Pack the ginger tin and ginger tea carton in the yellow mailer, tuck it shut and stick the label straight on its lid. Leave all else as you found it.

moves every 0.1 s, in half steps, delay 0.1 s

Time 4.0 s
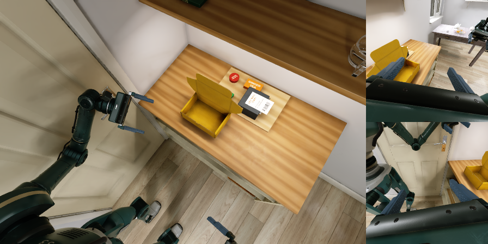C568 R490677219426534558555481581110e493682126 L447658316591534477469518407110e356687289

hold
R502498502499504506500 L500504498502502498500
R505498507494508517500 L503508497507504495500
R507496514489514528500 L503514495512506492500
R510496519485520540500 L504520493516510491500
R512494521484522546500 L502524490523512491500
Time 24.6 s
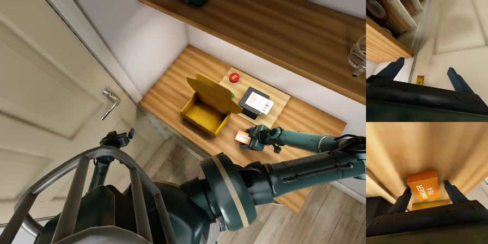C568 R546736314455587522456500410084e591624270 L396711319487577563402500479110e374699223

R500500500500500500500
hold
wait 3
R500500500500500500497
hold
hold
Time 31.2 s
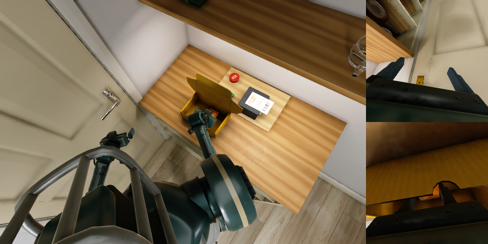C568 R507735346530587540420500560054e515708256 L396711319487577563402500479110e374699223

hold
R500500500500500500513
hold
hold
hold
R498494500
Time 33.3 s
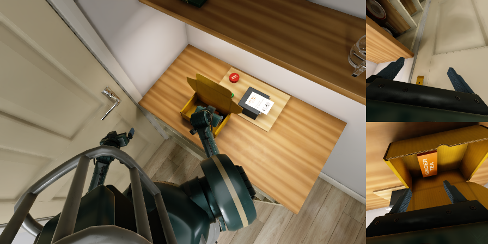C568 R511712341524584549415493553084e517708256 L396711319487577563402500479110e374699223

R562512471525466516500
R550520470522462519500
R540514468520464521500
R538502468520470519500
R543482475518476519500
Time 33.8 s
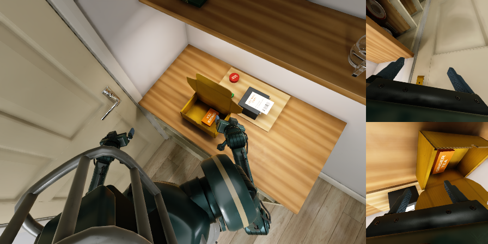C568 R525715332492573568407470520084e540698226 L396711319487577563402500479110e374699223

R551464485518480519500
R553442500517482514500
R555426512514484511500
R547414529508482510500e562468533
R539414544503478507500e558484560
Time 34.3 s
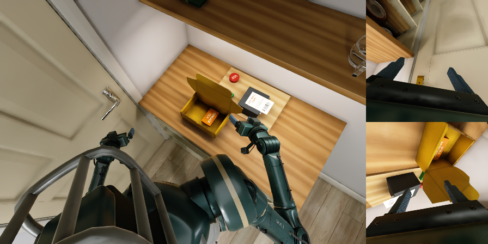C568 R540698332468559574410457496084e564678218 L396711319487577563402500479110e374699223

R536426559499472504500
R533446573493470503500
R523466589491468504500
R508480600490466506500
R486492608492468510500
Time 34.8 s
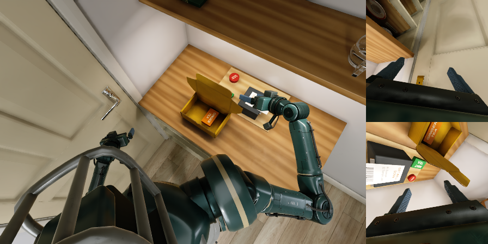C568 R547685353446561558417452472084e582670249 L396711319486577563402500479110e374699223

R470502606495474513500
R468512597496484509500e508458610
R477522585
R494530572497502497500
R506538563494506490500
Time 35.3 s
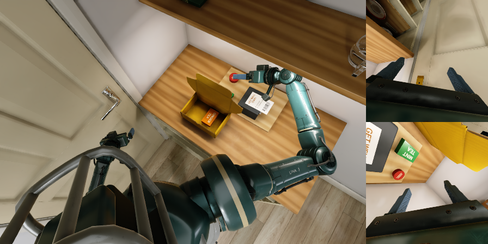C568 R541688378435560548424446464084e583659277 L396711319486577563402500479110e374699223

R510546554490508481500
R512552546487508475500
R505554540485508468500e469506555
R495554540484506462500e456524560
R486552542485508458500
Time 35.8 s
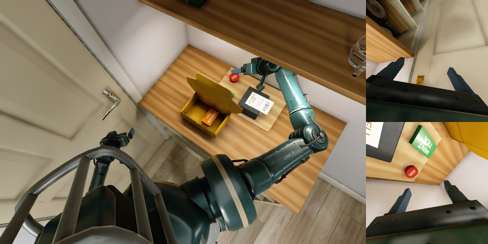C568 R543699390453576544412460474084e579656289 L396711319486577563402500479110e374699223

R486550542486510454500
R491554539490510453500
R497558532494508456500
R499556522496506470500
R499546512499502485500
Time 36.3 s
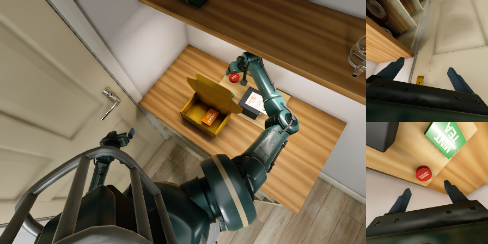C568 R541714400490592537401496484084e564662305 L396711319486577563402500479110e374699223

R501526504
R500510500500500498500
hold
hold
R502520502
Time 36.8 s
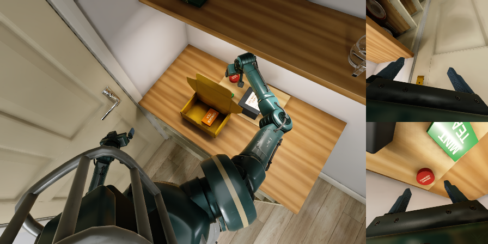C568 R541719401494593537401500485084e561665307 L396711319487577563402500479110e374699223

R503542507
R502554509
R500548510
R498538508
R499526506
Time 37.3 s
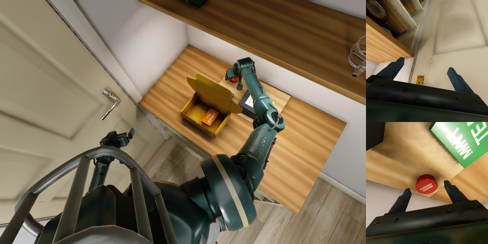C568 R542730403494593537401500485084e556668308 L396711319486577563402500479110e374699223

R499514504
hold
hold
hold
R500500500500500500467
hold
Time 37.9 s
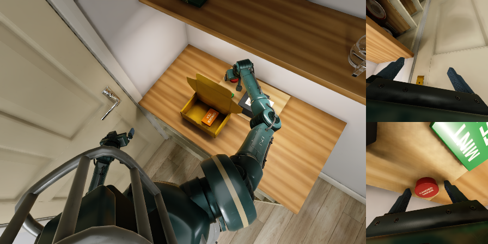C568 R541733403494593537401500485084e553669309 L396711319486577563402500479110e374699223

hold
hold
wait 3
R500498500500500500495
hold
hold
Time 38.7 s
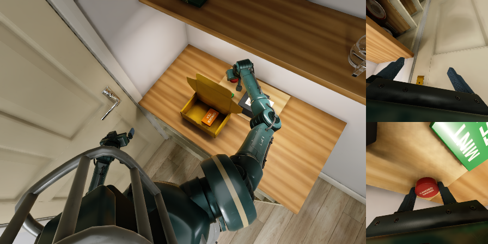C568 R541733403494593537401500485055e553669309 L396711319486577563402500479110e374699223

R500500500
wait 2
R500474498
R501446494500500502500
R503432486499496512500
R503432476500492527500
R512438456502490537500
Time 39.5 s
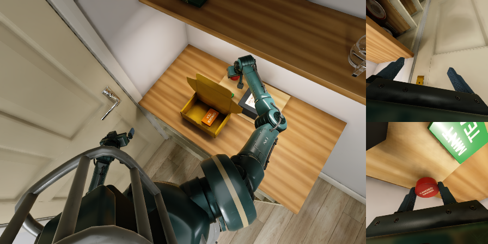C568 R542724402491592537401497484055e558666308 L396711319487577563402500479110e374699223

R522442437503488542500
R527442424503486540500
R526440422505484534500e578438427
R521444427503484525500e565426441
R515450436500482518500e544442452
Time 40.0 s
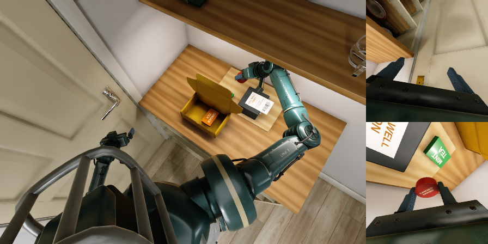C568 R547706383454581536412464470055e582652288 L396711319487577563402500479110e374699223

R512458437497480514500e526480459
R523462427494478509500e516510454
R532470413490476506500e511526449
R537484400489476504500
R533498389492478500500
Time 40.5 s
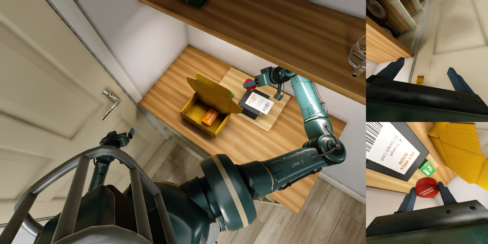C568 R552696366442578524422455457055e586652278 L396711319487577563402500479110e374699223

R521506382500482498500
R503510378507486495500
R485516384514496491500
R470520399520502486500
R454526422520508482500
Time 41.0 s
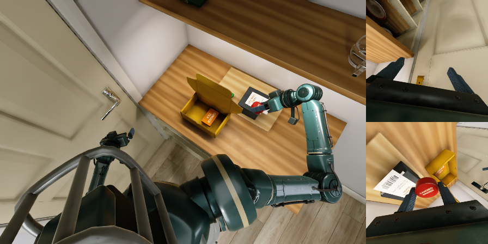C568 R554698333444580521426462445055e582669244 L396711319487577563402500479110e374699223

R438532449520512484500
R415534475523512487500
R397532495525512491500
R388526516522510495500
R385522536517508496500
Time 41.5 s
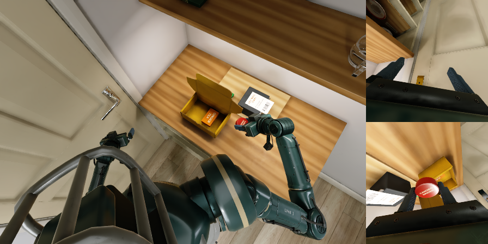C568 R536706324457580541417482447055e573676229 L396711319486577563402500479110e374699223

R392520553512506494500
R401518566506508491500
R413516577499510485500
R421510578492510482500
R428502576484508480500
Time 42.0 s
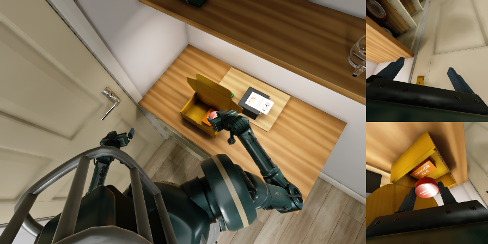C568 R506711341468580551411494454055e563691258 L396711319486577563402500479110e374699223

R436496566480508481500
R450494548477506483500
R462498532478502487500
R480512518485500493500
R492522508493500496500
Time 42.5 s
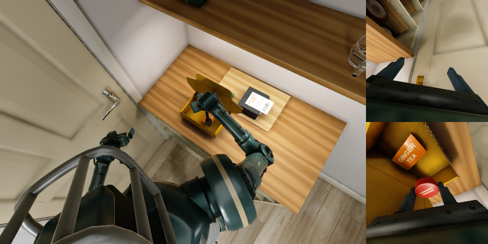C568 R492711354484592536409500459055e548693286 L396711319486577563402500479110e374699223

R498516502
hold
hold
hold
R499522506500502500500
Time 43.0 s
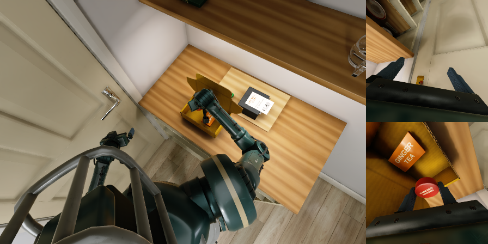C568 R491714355485593534409500460055e547693286 L396711319487577563402500479110e374699223

R496548509
R494564509500502500500
R496564507
R497558505
R499550504
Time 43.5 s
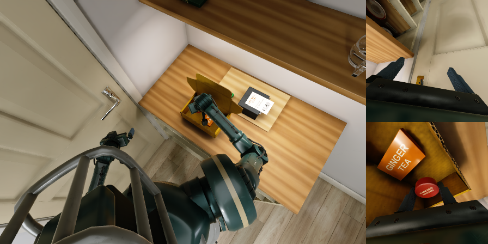C568 R490727357485593534408500461055e546695283 L396711319486577563402500479110e374699223

R499536504
R500524502
R498512502
hold
R500498500
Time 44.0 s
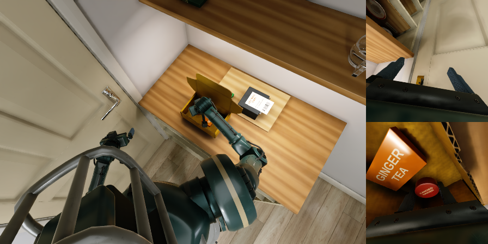C568 R490735358485593535408500461055e545697281 L396711319486577563402500479110e374699223

hold
hold
hold
R500500500500500500513
hold
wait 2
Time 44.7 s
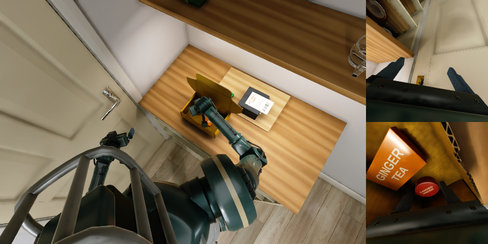C568 R490735358485593535408500461068e545697281 L396711319487577563402500479110e374699223

R500494500
R500486498
R501470496
R503452497
R503438495
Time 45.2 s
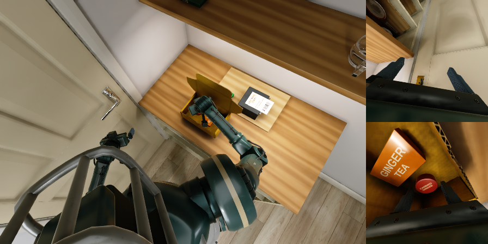C568 R490730357485593535408500461068e545696282 L396711319487577563402500479110e374699223

R504432493
R504438493
R503450497
R500468498
R500486498
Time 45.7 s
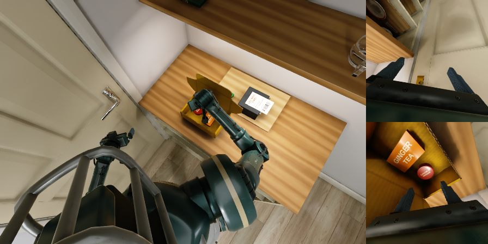C568 R491714356485593535408500461068e547693287 L396711319487577563402500479110e374699223

hold
hold
hold
R482488498513500499466
R461478493525498499500
R442474485538494503500
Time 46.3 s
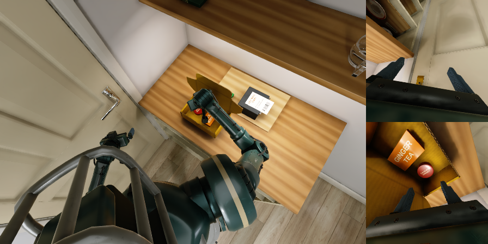C568 R490713355486591538408502461065e546694286 L396711319486577563402500479110e374699223

R433478481546488506500
R432488476547482511500
R436498475544474516500
R444504477536466521500e544494452
R451504479530460523500e554480469
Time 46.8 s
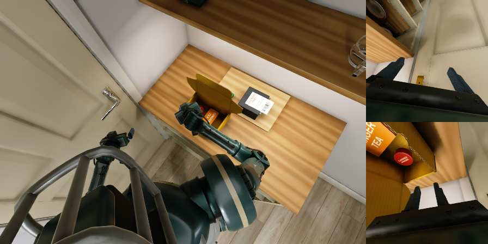C568 R473708350472569567413512452034e548697276 L396711319487577563402500479110e374699223

R457498482519456523500
R459490483510452521500
R463482483500452516500
R469474483492454508500
R475468484484460498500
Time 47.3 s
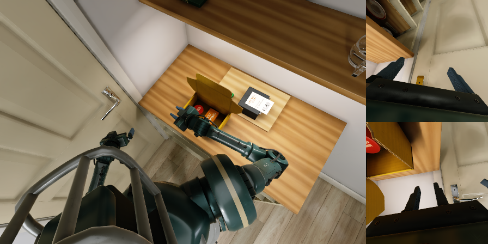C568 R461707345435551557437507422034e562688277 L396711319486577563402500479110e374699223

R477462483479466491500
R473456473475468482500
R469450464473468473500
R468448462473474465500
R471452463475480464500
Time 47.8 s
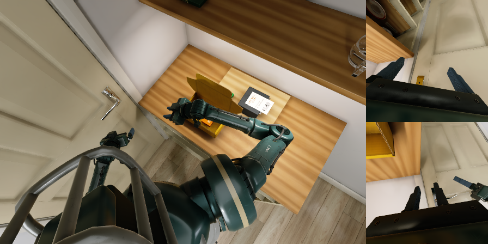C568 R452695337430569519468494406034e558673303 L396711319486577563402500479110e374699223

R478462468485486468500
R487472477491492475500
R492486488495498487500
hold
hold
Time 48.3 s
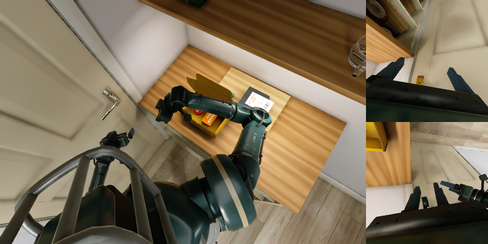C568 R448687331446584506474490404034e546670313 L396711319486577563402500479110e374699223

hold
R500500500 B500500498
B501501490
B502502479
B502503468
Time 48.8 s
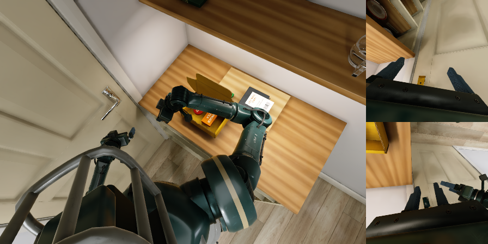C568 R451688331446584507471490405034e548670311 L398711321488577563402500482110e374699226

B503504458
B504505449
B504506441
B504506434
B505506428
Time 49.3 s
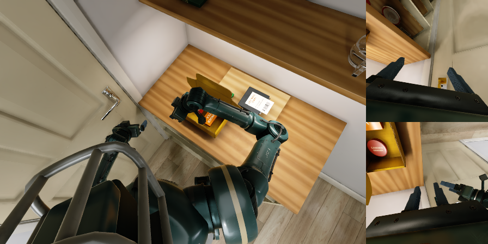C568 R467688333448584516455489411034e558670299 L414711332499577564400500499110e373699240

B506507424
B506508422
B506508421
B506507421
B506507423
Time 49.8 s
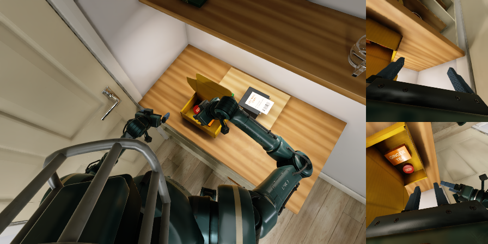C568 R495687330455584531431490428034e571670271 L443711345518577562404500528110e378699268

B506506427
B505506431
B504506438
B504505446
B504504454
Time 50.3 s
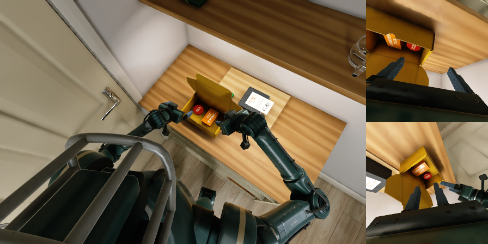C568 R518688321464584541415489448034e577671243 L472711348533577555414500552110e389699291

B503503464
B501503475
B501502486
hold
hold
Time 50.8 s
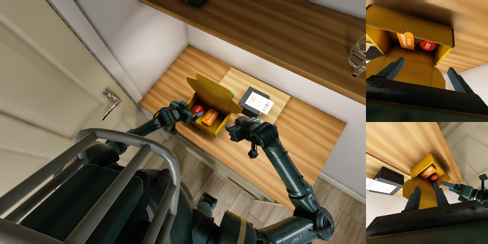C568 R526688316469584544410490457034e577670230 L483711347539577551420500560110e396699301

hold
hold
hold
hold
R497502505505502497500 L502498509498496510460
R495504511512502492500 L502494519493490521460
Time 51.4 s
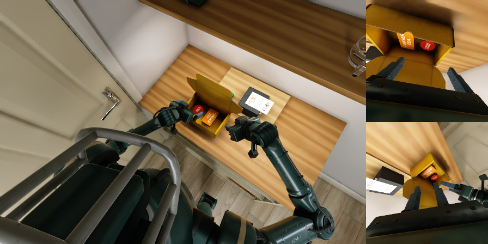C568 R526688316469584545410490457034e577671231 L483711348538577551420499560110e398699302

R492506517519504488500 L498488534485488529460
R491508521525504487500 L493482548476492535460
R490508524532502487500 L483482558466500531460
R494508525536500488500 L474484562458510521460
R498506526535496491500 L467490564455522508461
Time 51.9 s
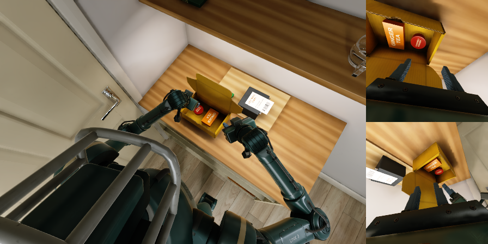C568 R524689321479574564409509459034e574675227 L481708359513593535419489558069e414690317

R501502525536494494500 L467492564457528499500
R505502524533488497500 L470494561462534494500
R506500520531482499500 L476490554468538489500e492448545
R508498518527478500500 L480486543475540484500e484448542
R509494516522474501500 L484482535482542480500
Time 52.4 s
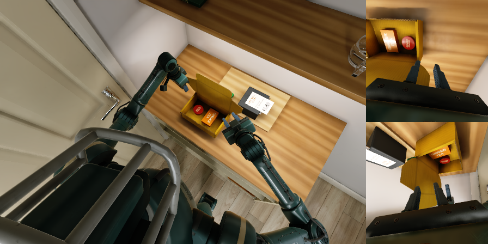C568 R525690327474553581414526455034e575676218 L473705375521598495441517579034e413676330

R511486517516476502500 L486476528489544475500
R513480517510480502500 L489470522496544472500
R513478515504484501500 L494466517504542472500
R513476515502486500500 L499460514509542471500
R513478513496486501500 L506456512513540470500
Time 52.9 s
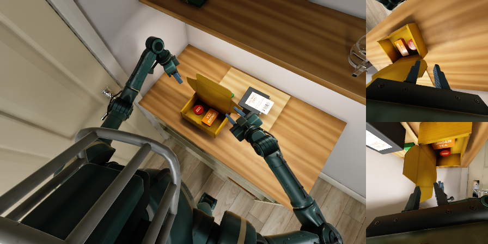C568 R527686332459544580423530443034e579669219 L470698381536591479477531592034e411670334

R513482515490484500500 L512454511515538469500
R514486518482484500500 L521456507516538467500
R518490519477484501500 L528462504515538469500
R522498521473484502500 L533474499515538469500
R520508521469486501500 L537490492513540470500
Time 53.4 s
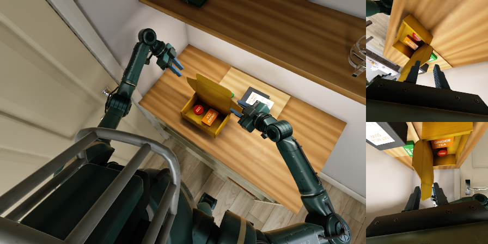C568 R531682336448553567432523430034e581663228 L474687384553580474520518596034e412666336

R516516520467490501500 L536504484510542474500
R513522517469492499500 L535514479509542477500
R508520510478494497500 L527518479505534485500
R505514505486496497500 L516514483504524493500
R503506503492500498500 L507508489503514497500
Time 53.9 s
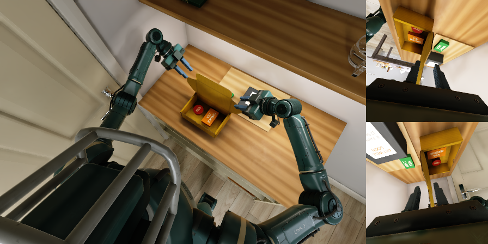C568 R535686341442568546440502420034e579660242 L483688380559570460555502583034e419664337

hold
hold
hold
R500526502 L505522497
R499552504 L507546495500502500500
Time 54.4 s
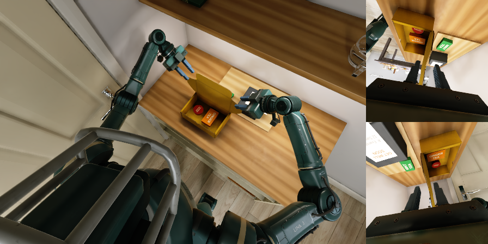C568 R536687341443570543440500420034e578659244 L484689379557570457560500580034e420663337

R497566503 L505562497
R500566502e490520498 L502562500
R500562500 L500560500
R500552498 L500550500
R500532498 L500530500
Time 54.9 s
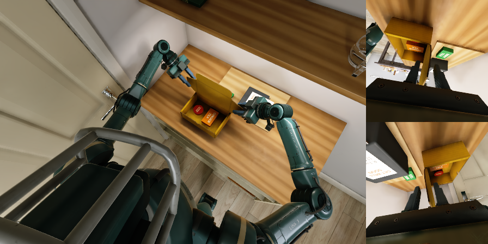C568 R535703342443569543440500420034e575665243 L485705378557570456561500579034e422666335

hold
R500500500
hold
R500500500500500500466 L500500500500500502466
hold
hold
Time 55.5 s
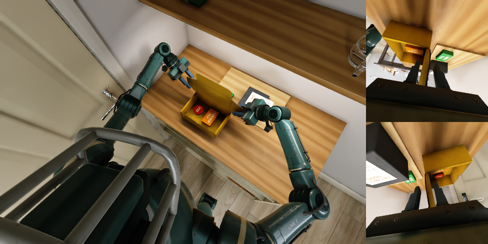C568 R535706342443569543440500420029e575667243 L485707378557570456561500579034e422667334

hold
hold
hold
hold
hold
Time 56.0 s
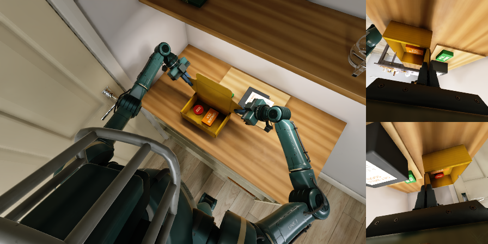C568 R535706342443569543440500420003e575667243 L485707378556570456561500579002e422667334

R498498500500510500500 L498500500500488498500
R497500497500522500500 L497500495500476498500
R494500492498534500500 L495500493500466498500
R492500492498540500500 L494500490498462500500
R490502492498542500500 L494500488500458498500
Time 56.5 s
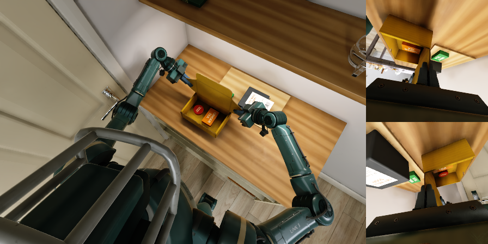C568 R534706340454570555423500436002e577667237 L484707376565570470542500591002e413678328

R490502492498544500500 L496500489500456498500
R488502491498544500500 L497500487500456498500
R489502495498544500500 L499500487500456498500
R488502497498544500500 L501500488500456498500
R486502497498544500500 L501500488501456496500
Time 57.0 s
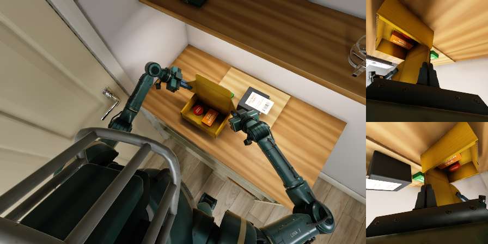C568 R531706339480569570404501471002e576671233 L483707373572570499501500600002e403690316

R486502499500544500500 L503500488501456496500
R486502499500544500500 L505502487503458497500
R485502501500544500500 L505502487503458497500
R485502501500542498500 L505502485503458495500
R485502503502542498500e454534533 L507504485504458493500
